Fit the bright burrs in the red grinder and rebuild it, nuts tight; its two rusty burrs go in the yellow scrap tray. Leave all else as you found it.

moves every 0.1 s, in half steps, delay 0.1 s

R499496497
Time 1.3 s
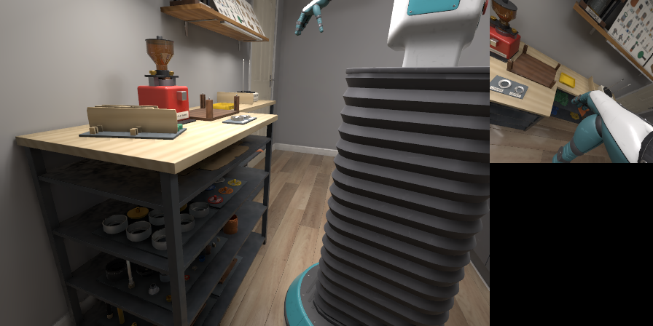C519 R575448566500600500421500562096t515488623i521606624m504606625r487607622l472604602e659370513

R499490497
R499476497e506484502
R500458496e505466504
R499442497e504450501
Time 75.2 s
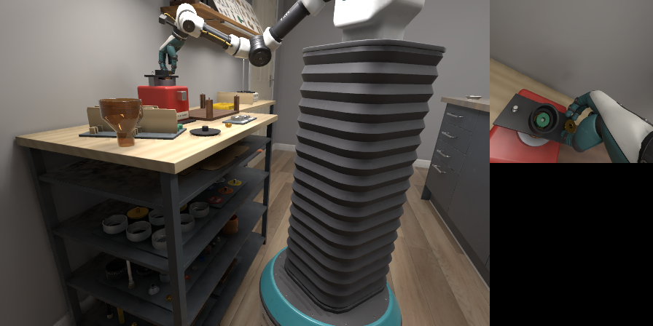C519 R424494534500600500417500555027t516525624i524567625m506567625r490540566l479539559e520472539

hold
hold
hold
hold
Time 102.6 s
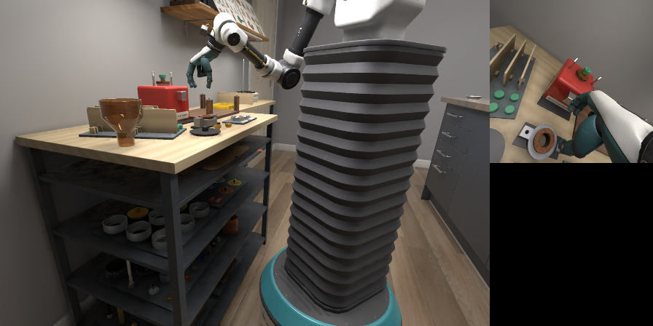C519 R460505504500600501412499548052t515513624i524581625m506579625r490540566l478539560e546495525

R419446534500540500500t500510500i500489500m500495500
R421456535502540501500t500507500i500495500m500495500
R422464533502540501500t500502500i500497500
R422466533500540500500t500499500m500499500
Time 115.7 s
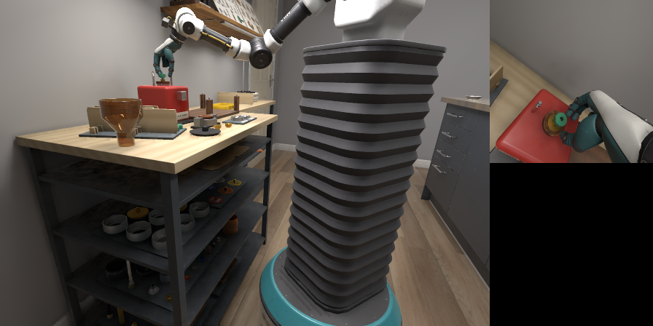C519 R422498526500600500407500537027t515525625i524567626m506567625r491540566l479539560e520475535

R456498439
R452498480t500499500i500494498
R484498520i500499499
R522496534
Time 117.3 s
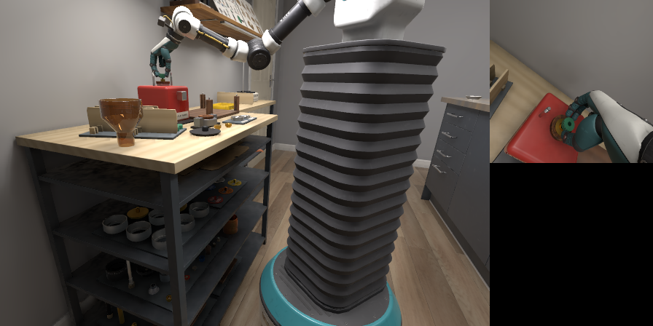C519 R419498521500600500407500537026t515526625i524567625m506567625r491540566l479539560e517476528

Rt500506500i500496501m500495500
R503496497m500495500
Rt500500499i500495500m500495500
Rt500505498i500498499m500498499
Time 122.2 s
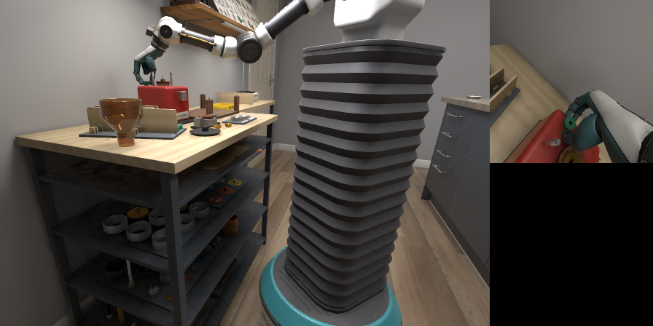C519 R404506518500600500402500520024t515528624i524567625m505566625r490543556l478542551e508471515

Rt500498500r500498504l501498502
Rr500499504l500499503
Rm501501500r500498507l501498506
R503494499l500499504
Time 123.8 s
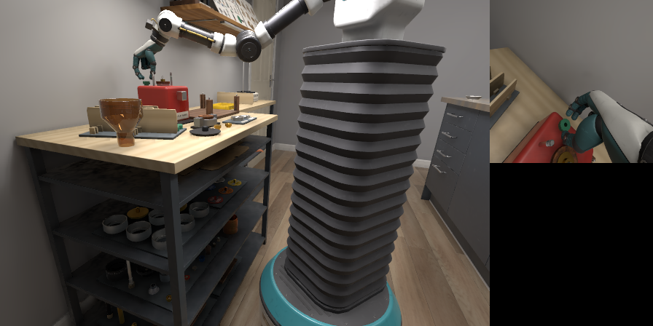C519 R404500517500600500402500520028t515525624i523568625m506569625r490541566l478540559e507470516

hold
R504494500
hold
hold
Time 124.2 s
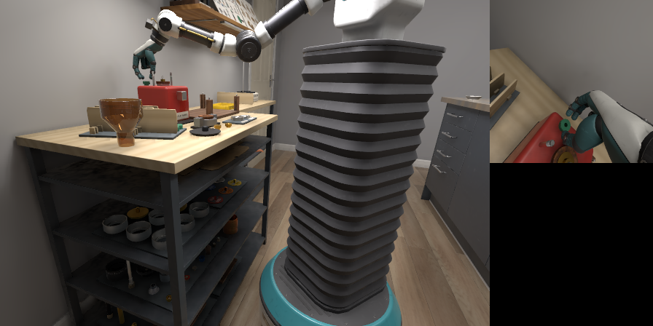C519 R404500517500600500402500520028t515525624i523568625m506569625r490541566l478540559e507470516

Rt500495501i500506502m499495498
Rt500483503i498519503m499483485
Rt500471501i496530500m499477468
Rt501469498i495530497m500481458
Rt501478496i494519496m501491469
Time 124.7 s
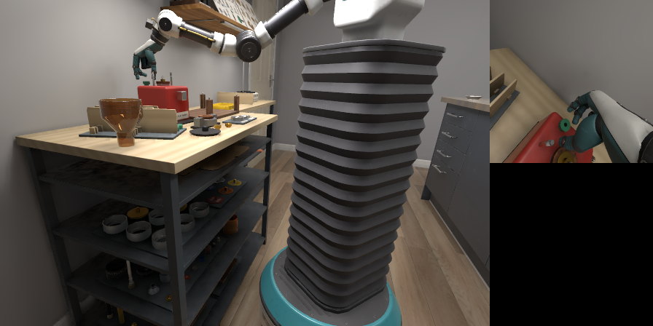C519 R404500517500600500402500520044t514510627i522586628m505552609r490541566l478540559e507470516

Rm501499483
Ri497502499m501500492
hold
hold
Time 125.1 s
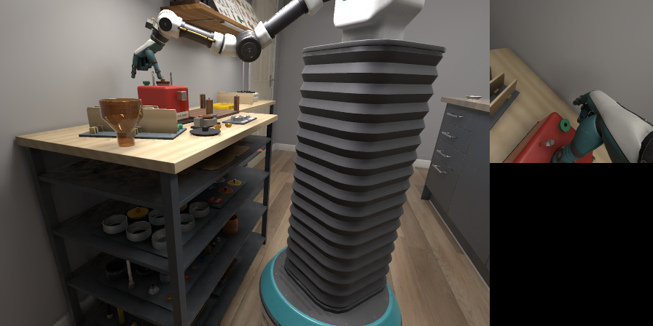C519 R404500517500600500402500520071t515488623i516605624m506544577r490541566l478540559e507470516

hold
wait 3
R506478500500498500500t500504501i500498501
R514460503500494500500t500516501i500489502
R533456510500486500500t500517498i500489501
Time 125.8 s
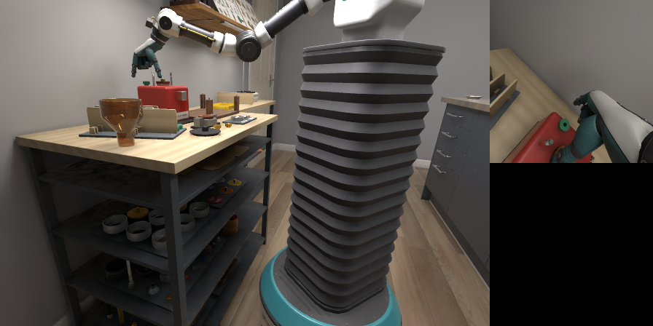C519 R405498517500600500402500519069t515490623i515604624m507543574r490541566l478540559e507470516

R552472515500476500500t500514495i500487498
R565492520500470500500t500511488i500489492
R568508519500468500500t500511485i500486483
R552522511498476499500t501512488i501489485
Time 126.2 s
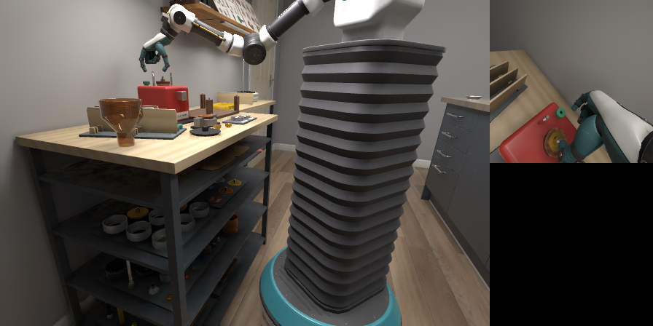C519 R414494521500600501400500503039t516510616i515586621m507543574r490541566l478540559e513471530

R530526505498486499500t501513493i501490490
R511518498i502490497
R503506497t500504499
hold
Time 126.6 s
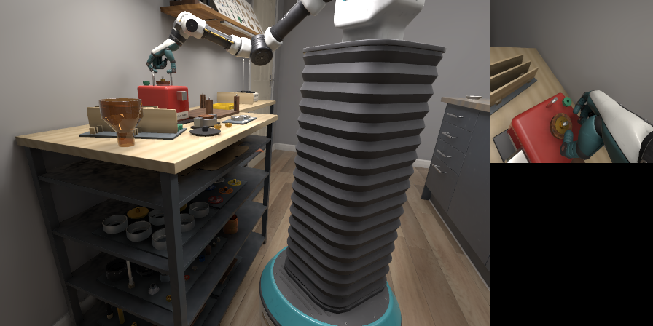C519 R420499522500600500400500494019t517524607i517571608m507543574r490541566l478540559e520471541

Rt500499500i500496500
hold
hold
Rt501504500
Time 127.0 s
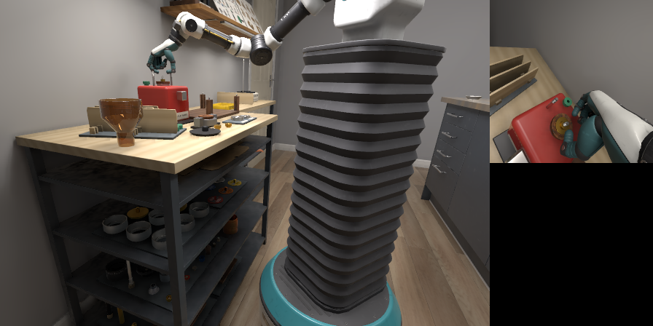C519 R420499522500600500400500495017t517523607i517567608m507543574r490541566l478540559e520471541

Rt500501500i500499500
Rt500506498i501494498m500500498r500500498l501500499
Rt500501500i500499500m499500500r500499500l501499500
Rt501506498i501495498m500500498r500500498l501500499
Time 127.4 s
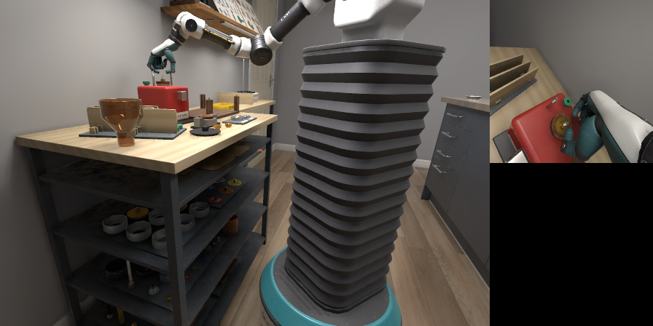C519 R420499522500600500400500495011t517527606i518563607m507543573r490541565l479540559e520471541

Rt500500501i499503501m500500501r500500501l500500501
R503510499l500500501
R501528498t500498501
R501536498
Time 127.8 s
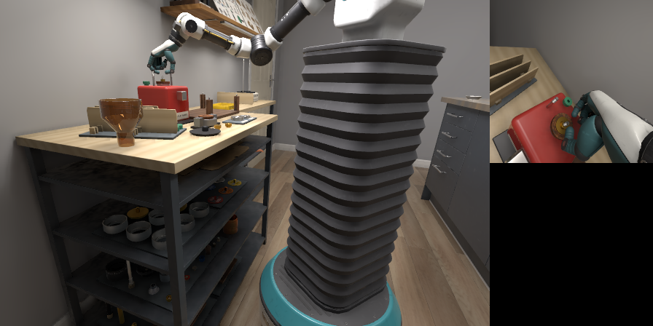C519 R420500522500600500400500495011t517528606i517565608m506543574r490540566l479539559e520471541

R501528498500498500500
R503514499
R503504499
hold
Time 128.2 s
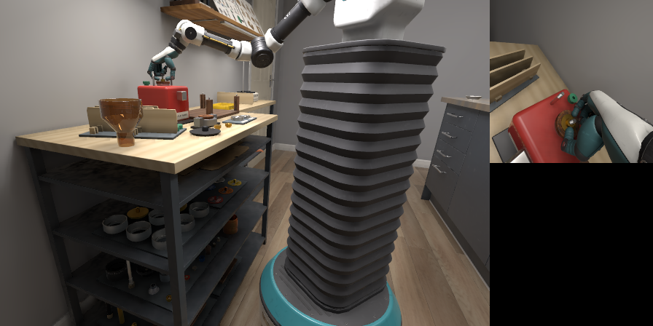C519 R419506522500600500400500494012t517528606i517566608m506543574r490540566l479539560e521473539

hold
Rt500502500i500498500
Rt500505500i501495500
R503496499
Ri501495500
Rt500497500
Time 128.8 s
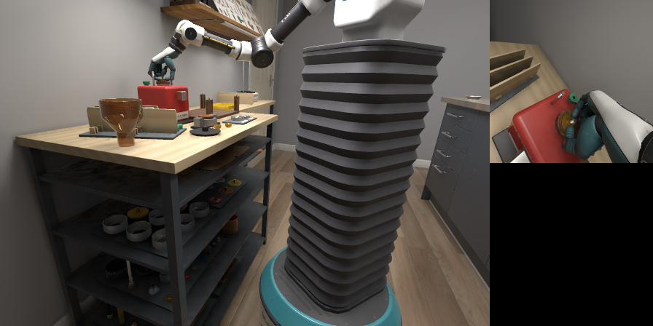C519 R419506522500600500400500494007t517531606i518562608m506543574r490540566l479539560e521474539

Rt501503498i501495498m500500499r500500499l500500499
Rt501511494i502489493m500500497r500500497l500500497
Rt502519491i503485490l501500497
Rt502517491i503485490m500500497r500500497
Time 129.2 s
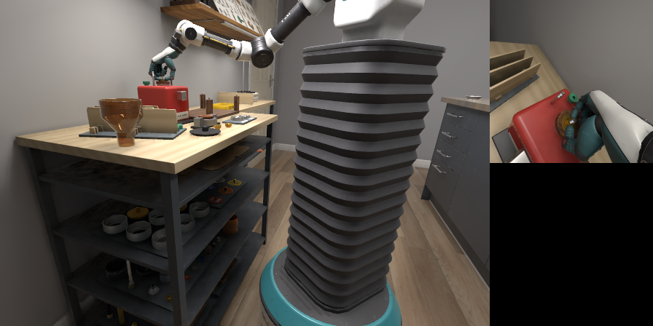C519 R419506522500600500400500494005t518531606i519560607m506543573r490540565l479539559e521474539

R503486499t502519490i503482489m500500497r500500497l501501497
R503474499m500500497
R503464499i504482489m500500497r500500497
R503462499m500500497r500500497l500500498
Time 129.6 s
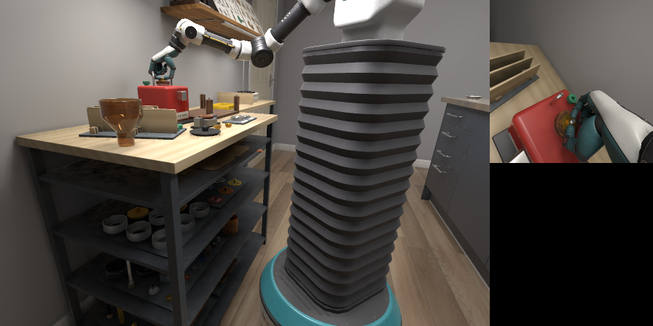C519 R419504522500600500400500494004t517533606i520560608m506543569r490540562l479540555e521473540

R503462499
R505462498m500500497r500501497l500500498
R522476493500504500500
R543494488500508500500
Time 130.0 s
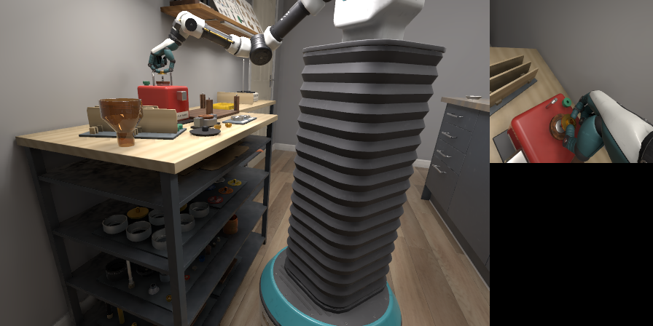C519 R419497522500600500400500494004t517533606i518560608m506543566r490540559l479540553e520470542

R570518483500510500500m500501498r499501498l500501499
R591530478500514500500
R603540474500516500500
R606540473500516500500
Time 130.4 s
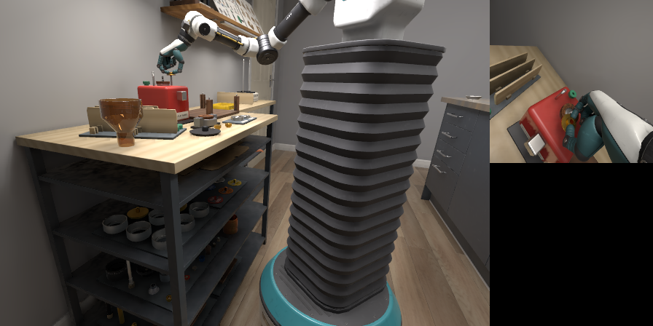C519 R431500519500600500400500501004t517533606i518560608m507544563r490542556l479541551e529469551

R604542472501516498500
R604542472499516497500
R602544472498516499500
R604544472500516500500
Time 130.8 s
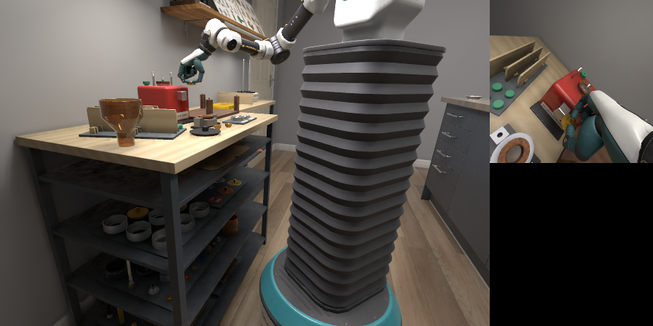C519 R452509514499600500401499512005t517533606i518560608m507544563r490542556l478541551e542469561

R604544472501516498500
R604544472501516498500
R602546472501516498500
R600550471501516498500
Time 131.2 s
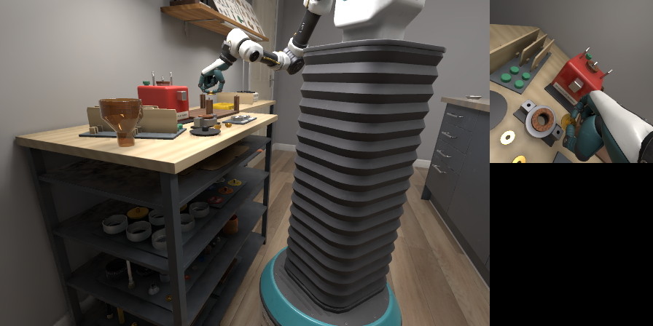C519 R473518510499600500403499523005t517533606i518560608m507544563r490542556l478541551e560482555

R593558473500514500500
R588568475500512500500
R573578480501510498500
R553580483501508498500
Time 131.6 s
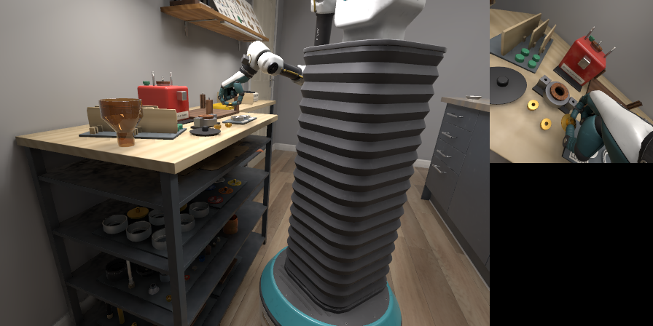C519 R493530505499600500406499533005t517533606i518560608m507544563r490542556l478541551e586494535

R529568490
R512548496500502500500
R501532498
R499522497
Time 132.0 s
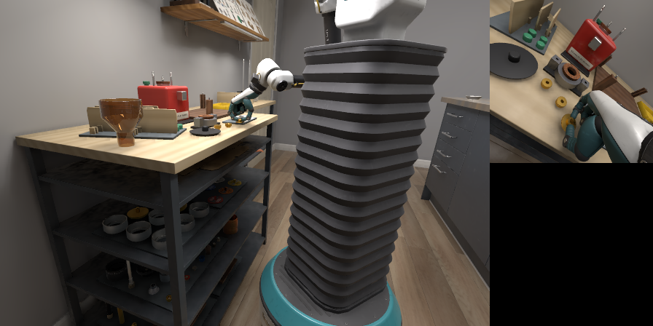C519 R500543503500600501407500536005t517533606i518560608m507544563r490542556l478541551e597495525

R500514496
hold
hold
hold
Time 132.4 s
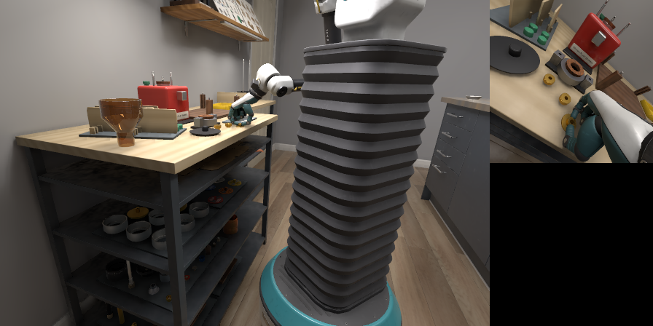C519 R500547503500600500407500537005t517533606i518560608m507544563r490542556l478541551e598495524

hold
R498498499
R494500498
hold
hold
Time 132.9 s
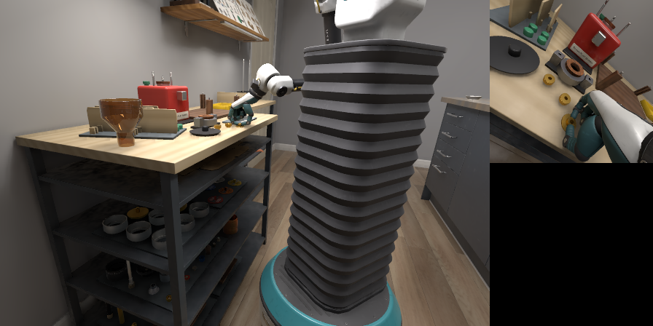C519 R500547503500600500407500537005t517533606i518560608m507544563r490542556l478541551e597495525

hold
Rt501510495i502489494r500501500
Rt500501500i500499500r500500499
R499498497t500498500i500502500r500499500
Rt500495501i500504500r500499500
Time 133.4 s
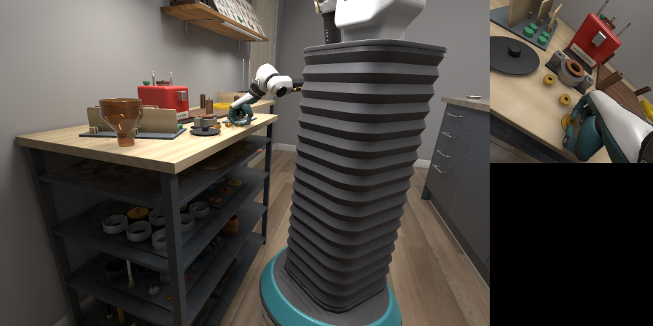C519 R500547503500600500407500537005t517532607i518560608m507544563r490542556l478541551e597495525

Rt500495500i500504499
Rr500501500
Rt500499499i499503500m500499504r500499502l500500502
Rm500500506r500499506l500499503
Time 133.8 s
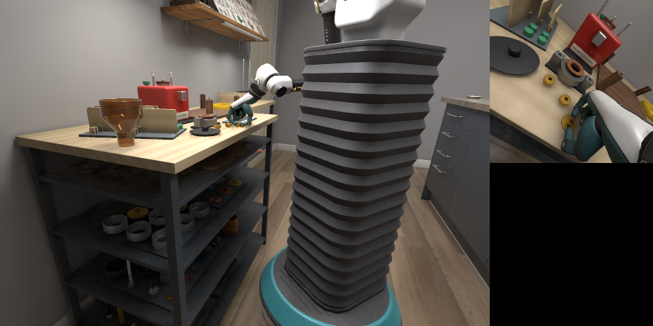C519 R500547503500600500407500537012t517527607i518565608m507544563r490542556l478541551e597496525

Rm500500506r500499505l501497504
Rm500500506l501499505
R499492497m500500505r500500502
R499478497m500500504r500500502l500500503
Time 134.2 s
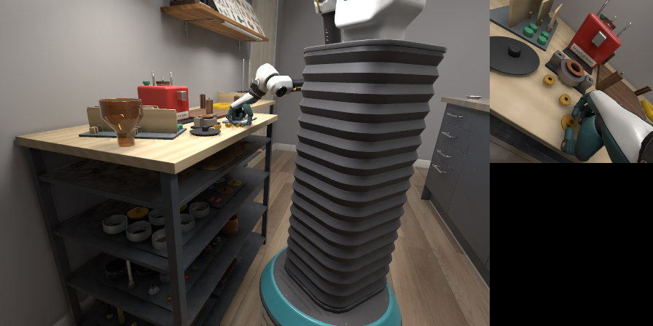C519 R500547503500600500407500537013t517527606i517566608m507544571r490540562l479539556e597496525

R499466497r500500502
R501462498r500500502l500500502
R501470496m500500501r500500502
Rr500500502
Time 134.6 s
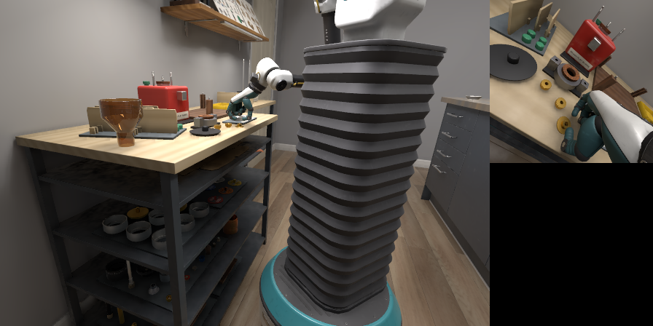C519 R500541503500600500407500537013t517527606i517567608m507544574r490540564l479539559e597495525

hold
R499498497
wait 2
Rt500498504i500503505m499500503
Rt501489513i499514514m499504520
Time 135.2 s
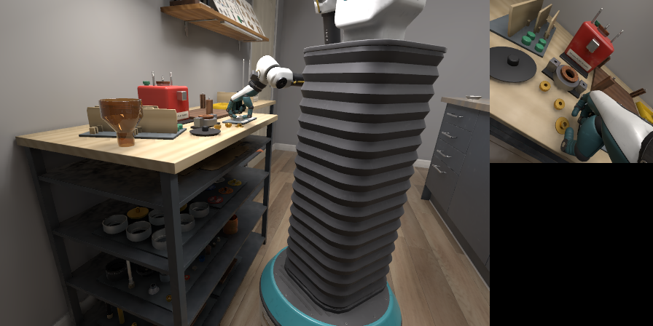C519 R500540503500600500407500537013t517527606i517567608m507544574r490540566l479539560e597495525

Rt499474518i501527517m498525543
Rt498466513i503531511m500549545
Rt498473505i506521503m500551530
Rt498485499i506512498m502541509
